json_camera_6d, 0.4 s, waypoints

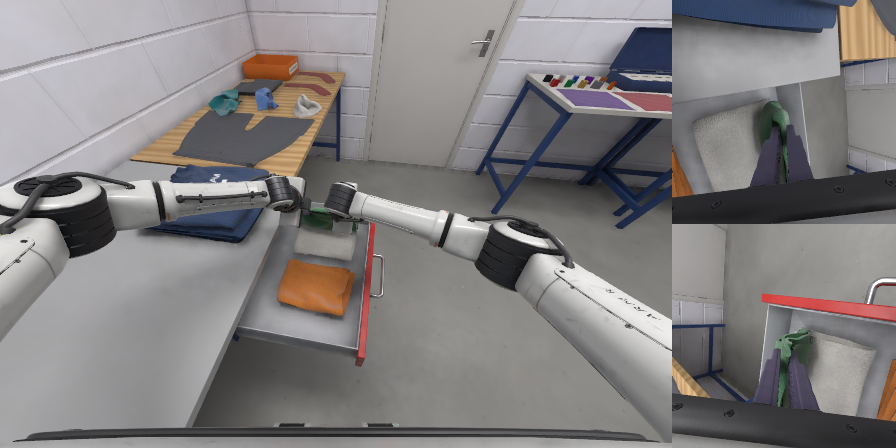R 40 -29 722, 11 8 99, -14 99 -6, 11. L -100 -46 739, 10 8 99, 14 -99 6, 9. Base. Head 0 48. Camera 1326, 0 -67 -74
{"right": {"position": [0.040, -0.029, 0.722], "rotation": [0.984, 0.130, -0.120, -0.138, 0.988, -0.063], "gripper": 0.011}, "left": {"position": [-0.100, -0.046, 0.739], "rotation": [-0.985, -0.128, 0.112, 0.136, -0.989, 0.064], "gripper": 0.009}, "base": [0.000, 0.000, 0.000], "head": [0.001, 0.838]}

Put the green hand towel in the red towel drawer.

{"right": {"position": [0.033, 0.027, 0.726], "rotation": [0.985, 0.131, -0.116, -0.142, 0.986, -0.090], "gripper": 0.007}, "left": {"position": [-0.107, 0.009, 0.743], "rotation": [-0.985, -0.128, 0.118, 0.139, -0.986, 0.090], "gripper": 0.001}, "base": [0.000, 0.000, 0.000], "head": [0.000, 0.838]}
